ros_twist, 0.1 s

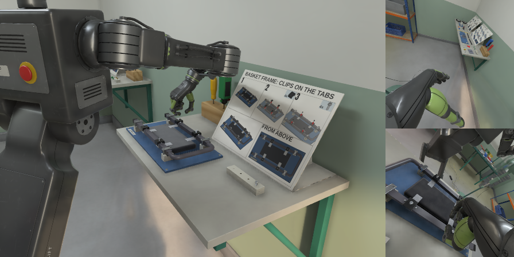R 481 -175 89, 9 0 -100, -76 64 -7, 8, tips 18 31 106, 18 64 108, 6 44 74, -10 40 66, -21 39 59. L 333 481 368, 57 -51 -64, -45 -85 27, 96, tips 15 12 123, 21 -106 124, 4 -106 125, -13 -107 122, -28 -104 102. Base. Camera -515 -598 467, 87 33 -37, 36 -93 0

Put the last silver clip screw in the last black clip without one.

right_twist: {linear: {x: -0.146, y: -0.171, z: 0.002}, angular: {x: -0.04, y: -0.39, z: 0.01}}
right_gripper: {position: 0.009}
right_thumb: {thumb_x: 0.000, thumb_y: 0.000, thumb_z: 0.000}
right_index: {index_x: 0.000, index_y: 0.000, index_z: 0.000}
right_middle: {middle_x: 0.000, middle_y: 0.000, middle_z: 0.000}
right_ring: {ring_x: 0.000, ring_y: 0.000, ring_z: 0.000}
right_little: {little_x: 0.000, little_y: 0.000, little_z: 0.000}
left_twist: {linear: {x: 0.000, y: 0.000, z: 0.000}, angular: {x: 0.00, y: 0.00, z: 0.00}}
left_gripper: {position: 0.096}
left_thumb: {thumb_x: 0.000, thumb_y: 0.000, thumb_z: 0.000}
left_index: {index_x: 0.000, index_y: 0.000, index_z: 0.000}
left_middle: {middle_x: 0.000, middle_y: 0.000, middle_z: 0.000}
left_ring: {ring_x: 0.000, ring_y: 0.000, ring_z: 0.000}
left_little: {little_x: 0.000, little_y: 0.000, little_z: 0.000}
cmd_vel: {linear: {x: 0.000, y: 0.000}, angular: {z: 0.00}}
